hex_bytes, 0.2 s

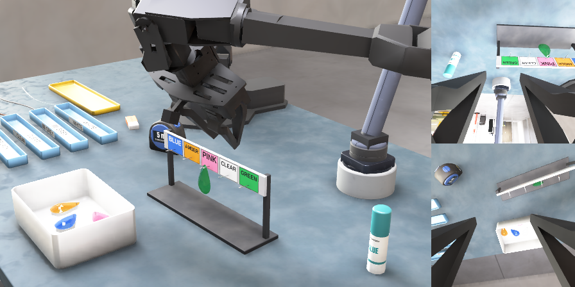R -95 239 950, -2 100 3, 41 3 -91, 66. L 8 300 753, 38 85 36, -64 -4 77, 41. Camera 1292, 0 38 92, 100 1 0

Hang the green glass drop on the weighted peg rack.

8008008008008008000008B38709257BE85F80960C
